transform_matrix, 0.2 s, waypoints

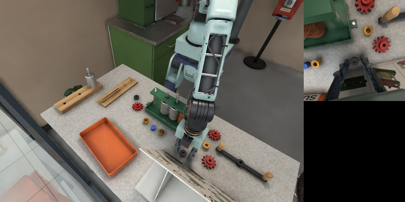R 530 226 27, 0 0 -100, -3 100 0, 44. Base. Camera 857 280 671, -55 -38 -75, -60 80 2
matrix: -1.000 -0.026 0.002 0.530 -0.026 1.000 0.002 0.226 -0.002 0.002 -1.000 0.027; gripper: 0.044
base: 0.000 0.000 0.000

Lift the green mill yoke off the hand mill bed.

matrix: -1.000 0.000 0.003 0.529 0.000 1.000 0.003 0.226 -0.003 0.003 -1.000 0.053; gripper: 0.060
